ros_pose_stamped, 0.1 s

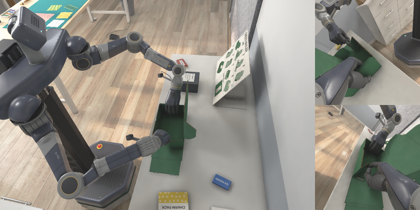R 541 -65 47, 2 9 -100, 21 97 9, 0, tips 33 78 95, 28 109 122, 5 40 64, -10 38 59, -22 38 55. L 552 191 24, 0 4 -100, 19 98 4, 4, tips 15 -48 123, 21 -68 125, 4 -65 125, -12 -61 121, -28 -65 110. Base. Camera 726 -608 973, -20 64 -74, 97 21 -8
right_pose: {position: {x: 0.5411, y: -0.0651, z: 0.0471}, orientation: {x: 0.104, y: 0.994, z: 0.045, w: 0.004}}
right_gripper: {position: 0.0000}
right_thumb: {thumb_x: 0.0332, thumb_y: 0.0778, thumb_z: 0.0946}
right_index: {index_x: 0.0283, index_y: 0.1089, index_z: 0.1216}
right_middle: {middle_x: 0.0052, middle_y: 0.0405, middle_z: 0.0640}
right_ring: {ring_x: -0.0100, ring_y: 0.0377, ring_z: 0.0589}
right_little: {little_x: -0.0221, little_y: 0.0376, little_z: 0.0550}
left_pose: {position: {x: 0.5519, y: 0.1907, z: 0.0241}, orientation: {x: -0.094, y: -0.995, z: -0.021, w: 0.001}}
left_gripper: {position: 0.0036}
left_thumb: {thumb_x: 0.0155, thumb_y: -0.0476, thumb_z: 0.1225}
left_index: {index_x: 0.0205, index_y: -0.0678, index_z: 0.1250}
left_middle: {middle_x: 0.0044, middle_y: -0.0646, middle_z: 0.1252}
left_ring: {ring_x: -0.0122, ring_y: -0.0613, ring_z: 0.1211}
left_little: {little_x: -0.0279, little_y: -0.0647, little_z: 0.1097}
base: {forward: 0.0000, left: 0.0000, turn_left: 0.000}

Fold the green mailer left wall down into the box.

right_pose: {position: {x: 0.5332, y: -0.0593, z: 0.0465}, orientation: {x: 0.105, y: 0.993, z: 0.047, w: 0.004}}
right_thumb: {thumb_x: 0.0332, thumb_y: 0.0786, thumb_z: 0.0947}
right_index: {index_x: 0.0293, index_y: 0.1109, index_z: 0.1216}
right_middle: {middle_x: 0.0052, middle_y: 0.0406, middle_z: 0.0637}
right_ring: {ring_x: -0.0099, ring_y: 0.0375, ring_z: 0.0595}
right_little: {little_x: -0.0220, little_y: 0.0370, little_z: 0.0555}
left_pose: {position: {x: 0.5521, y: 0.1903, z: 0.0245}, orientation: {x: -0.094, y: -0.995, z: -0.022, w: 0.001}}
left_gripper: {position: 0.0000}
left_thumb: {thumb_x: 0.0150, thumb_y: -0.0710, thumb_z: 0.1095}
left_index: {index_x: 0.0203, index_y: -0.0525, index_z: 0.1203}
left_middle: {middle_x: 0.0048, middle_y: -0.0571, middle_z: 0.1223}
left_ring: {ring_x: -0.0121, ring_y: -0.0596, ring_z: 0.1206}
